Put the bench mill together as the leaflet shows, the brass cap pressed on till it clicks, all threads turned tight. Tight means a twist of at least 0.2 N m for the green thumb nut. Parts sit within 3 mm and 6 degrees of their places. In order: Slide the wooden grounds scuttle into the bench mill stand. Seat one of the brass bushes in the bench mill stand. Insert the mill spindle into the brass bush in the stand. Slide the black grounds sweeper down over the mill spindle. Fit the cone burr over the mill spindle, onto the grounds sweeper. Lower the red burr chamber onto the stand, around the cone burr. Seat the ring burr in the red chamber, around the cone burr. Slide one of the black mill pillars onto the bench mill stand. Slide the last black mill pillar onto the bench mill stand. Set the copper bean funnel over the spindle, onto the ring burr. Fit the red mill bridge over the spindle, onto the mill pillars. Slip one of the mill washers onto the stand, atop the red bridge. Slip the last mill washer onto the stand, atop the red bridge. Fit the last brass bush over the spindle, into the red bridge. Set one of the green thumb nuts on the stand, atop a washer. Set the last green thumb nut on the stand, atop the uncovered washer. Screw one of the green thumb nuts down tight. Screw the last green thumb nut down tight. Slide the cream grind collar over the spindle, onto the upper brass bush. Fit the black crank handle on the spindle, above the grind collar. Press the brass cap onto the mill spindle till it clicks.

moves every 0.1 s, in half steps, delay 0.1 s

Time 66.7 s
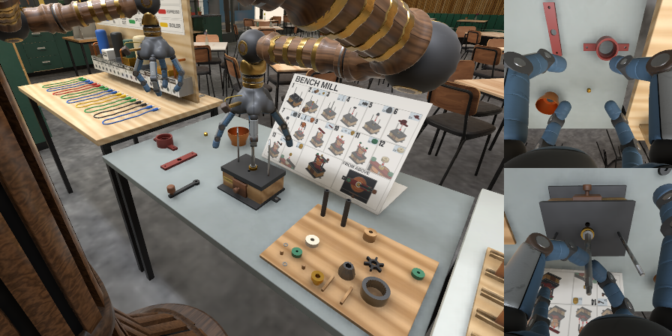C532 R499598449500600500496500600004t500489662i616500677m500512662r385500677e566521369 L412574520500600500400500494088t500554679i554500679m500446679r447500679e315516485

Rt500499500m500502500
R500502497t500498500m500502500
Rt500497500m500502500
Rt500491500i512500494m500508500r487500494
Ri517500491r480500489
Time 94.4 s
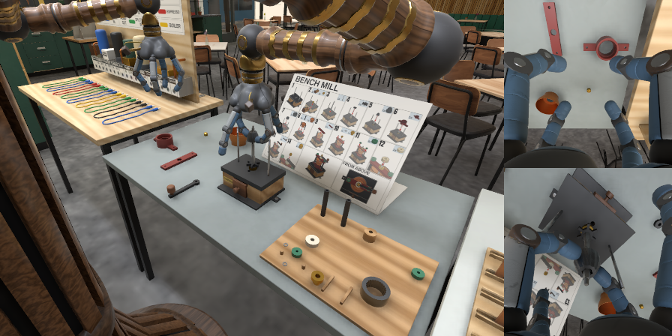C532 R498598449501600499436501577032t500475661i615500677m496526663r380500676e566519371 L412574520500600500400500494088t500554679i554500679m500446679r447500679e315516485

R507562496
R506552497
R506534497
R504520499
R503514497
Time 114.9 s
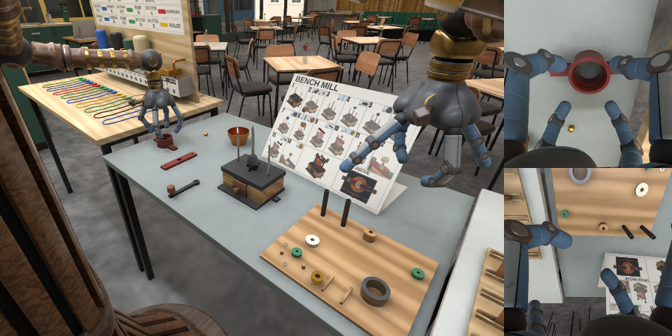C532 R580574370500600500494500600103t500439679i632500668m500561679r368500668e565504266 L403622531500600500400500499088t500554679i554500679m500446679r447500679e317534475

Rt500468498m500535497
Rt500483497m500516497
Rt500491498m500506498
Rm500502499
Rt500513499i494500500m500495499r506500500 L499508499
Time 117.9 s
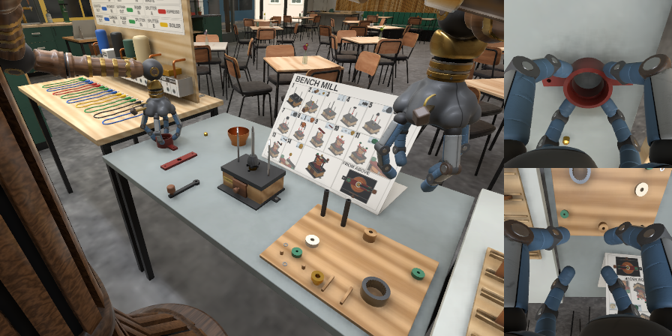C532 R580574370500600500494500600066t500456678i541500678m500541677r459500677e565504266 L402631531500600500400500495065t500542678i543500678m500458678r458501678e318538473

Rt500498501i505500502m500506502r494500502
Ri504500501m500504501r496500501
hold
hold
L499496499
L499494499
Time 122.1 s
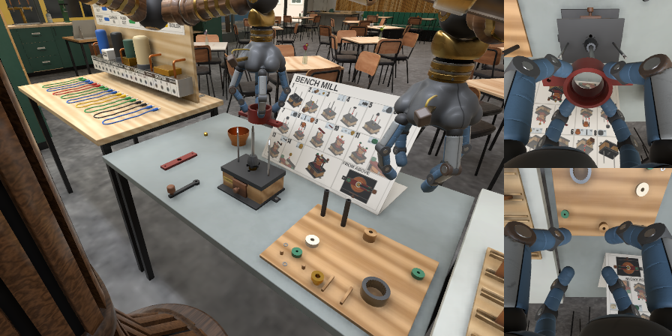C532 R580574370500600500494500600072t500454679i546500679m500546679r454500679e565503266 L505570451500600500400500495065t500543678i543500678m500458678r458500678e417510507

hold
hold
hold
L496498501
hold
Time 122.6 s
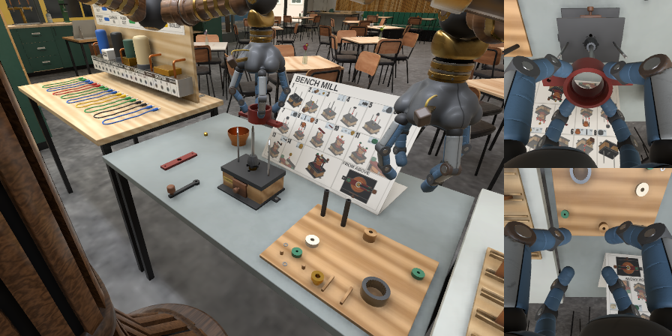C532 R580574370500600500494500600072t500454679i546500679m500546679r454500679e565503266 L505570451500600500400500495065t500543678i543500678m500458678r458500678e417510507

hold
hold
hold
L488502495
L478506490
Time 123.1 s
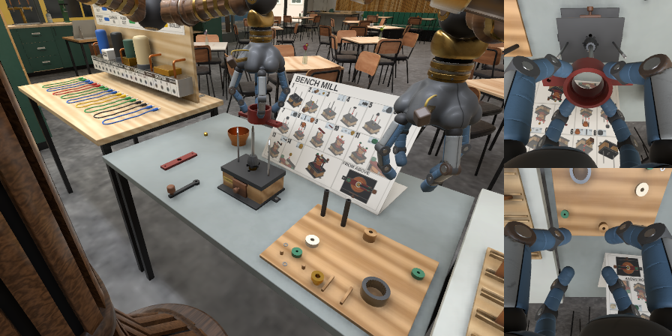C532 R580574370500600500494500600072t500454679i546500679m500546679r454500679e565503266 L504570451500600500400500495065t500543678i543500678m500458678r458500678e416510507

L475508487
L477512489500502500500
L485526492
L492540497
L496536498
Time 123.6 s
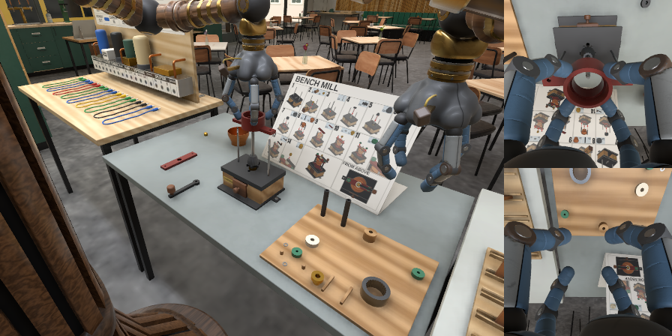C532 R580574370500600500494500600072t500454679i546500679m500546679r454500679e565503266 L500577448500600500400500496065t500543678i543500678m500458678r458500678e413515506

L497522500
L497508500
hold
hold
L500502500500500503500
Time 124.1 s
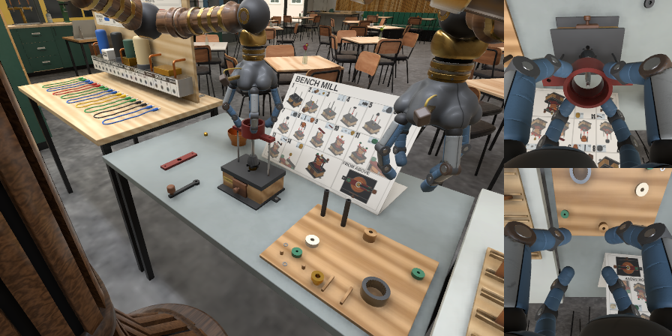C532 R580574370500600500494500600072t500454679i546500679m500546679r454500679e565503266 L500580449500600500400500496065t500543678i543500678m500458678r458500678e413517506

L503508500500500506500e519494497
L503510500498500507500
L501510501500500506500
L500512500
L499512501
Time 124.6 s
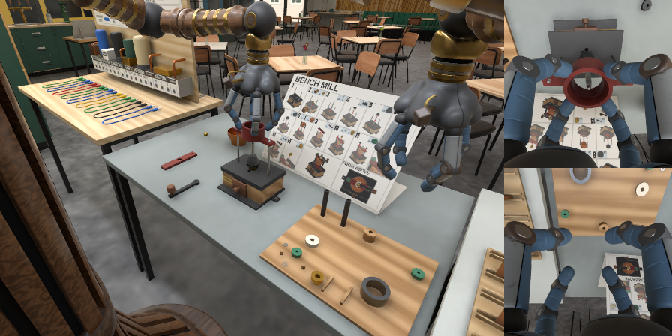C532 R580574370500600500494500600072t500454679i546500679m500546679r454500679e565503266 L500584449494600500400494496065t500543678i543500678m500458678r458500678e416516505

L496512501500500494500
L494514500500500492500
L492522500500500492500
L494532500502500493500
L494544500
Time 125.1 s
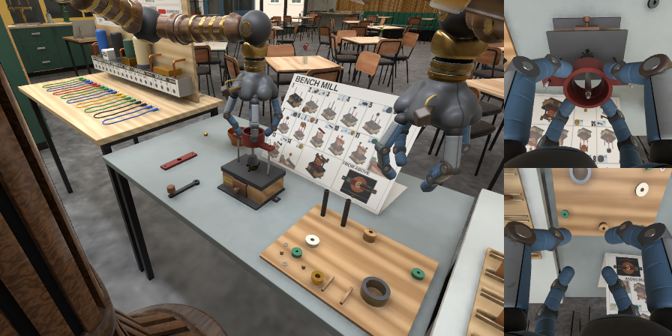C532 R580574370500600500494500600072t500454679i546500679m500546679r454500679e565503266 L500590449499600500400499496065t500543678i543500678m500458678r458500678e412521504

L496548498500500497500e493520493
L497550500e495520491
L497550500e496522490
L496550501i462501481m502538481r536500482e499520490
L497544500
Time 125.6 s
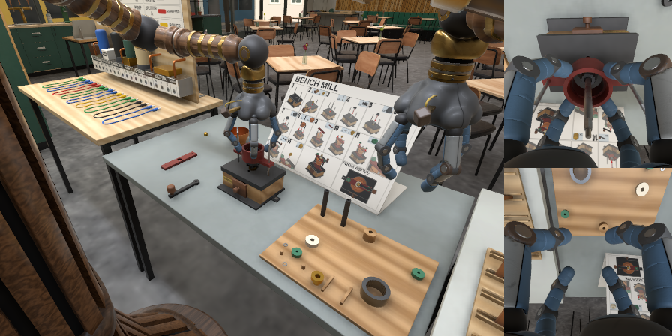C532 R580574370500600500494500600072t500454679i546500679m500546679r454500679e565503266 L500605449500600500400500496065t500543678i543500678m500458678r458500678e410526502

L497532500
L497520500
L497508500
hold
hold
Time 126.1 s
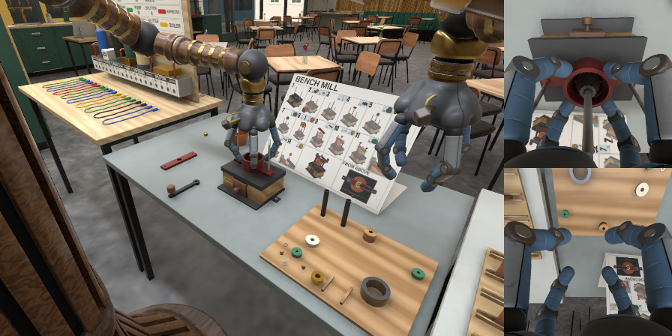C532 R580574370500600500494500600072t500454679i546500679m500546679r454500679e565503266 L500610449500600500400500496065t500543678i543500678m500458678r458501678e410529501

L497498500t500480492i470501487m501529487r528500488
Lt500493498i489500497m500511497r510500497
Lt500501500i501500500m500499500r499500500
Lt500501500i501500500m500499500r499500500
Lt500501499i501500499m500499499r499500499
Lt500502499i501500499m500499499r499500499
Lt500505500i505500500m500493500r494500500
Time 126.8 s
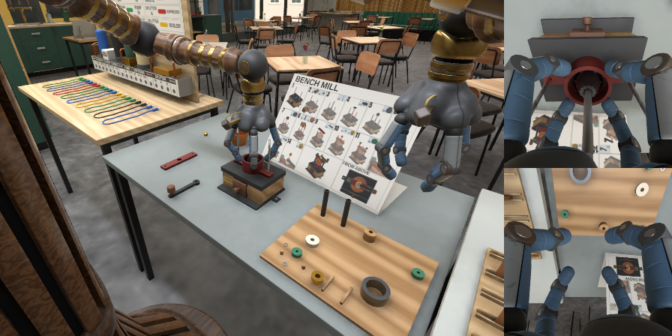C532 R580574370500600500494500600072t500454679i546500679m500546679r454500679e565503266 L500610449500600500400500496071t500546678i546500678m500455678r455501678e410529501

Lt500507500i507500500m500492500r492499500
Lt500504501i505500501m500494501r494499501
hold
hold
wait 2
R491518490500496500500 L497474500
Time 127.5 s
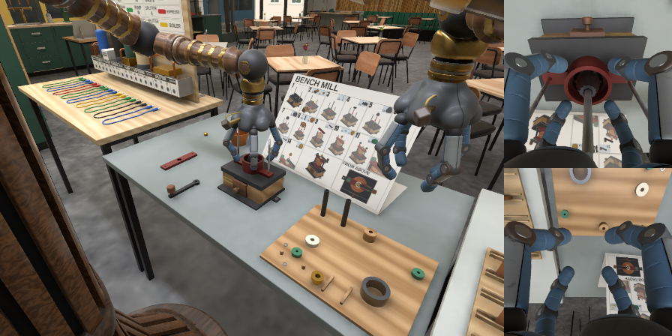C532 R580574370500600500494500600072t500454679i546500679m500546679r454500679e565503266 L500610449500600500400500496084t500551679i552500679m500448679r448500679e410529501

R484540476500490500500 L493450504t500501500
R478558463501484499500e472520469 L472440520
R474570456501480499500e467522463 L448442538
R469578453500478500500e465526464 L429454553e425466530
R469580453500478500500e464524465 L420466564e411468526
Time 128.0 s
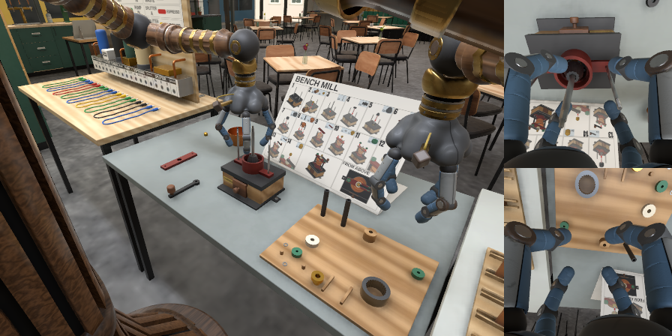C532 R575592360500600500479500598072t500454679i546500679m500546679r454500679e557509257 L490596456501600501400501496084t500552679i552500679m500448679r448500679e398522507

R471580453500478500500 L417472566e403470520
R473580452500478500500 L417474566e403470515
R473580452499478499500 L417472566500498503500e402468510
R473576455499478499500 L417472566e402466505
R477562462500482500500 L417472566e402466499
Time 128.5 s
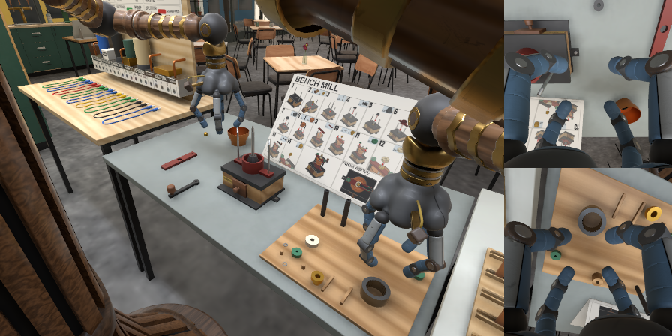C532 R568614347500600500458500591072t500454679i546500679m500546679r454500679e547514249 L468588474501600500400501496084t500552679i552500679m500448679r448500679e369513510

R482546471500488500500e493494490 L416472565e403464493
R489522485e507486499 L414472566e403462488
R496504496500498500500 L417472566e407462484
L417472566e411464478
L417470563e415464474
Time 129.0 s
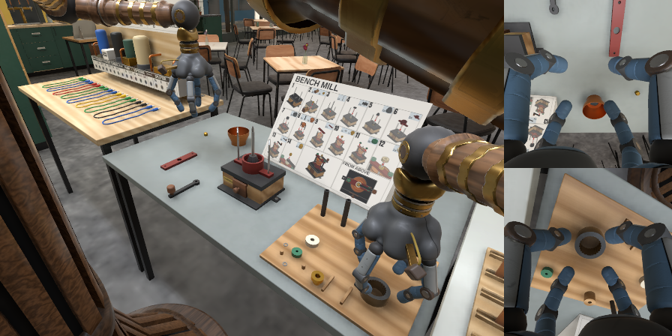C532 R565621343500600500453500588072t500454679i546500679m500546679r454500679e546513247 L445581492501600500400501496084t500552679i552500679m500448679r448500679e342503506

L417472563e421462472
L420474561
L432476553500498500500
L448482541
L473490521
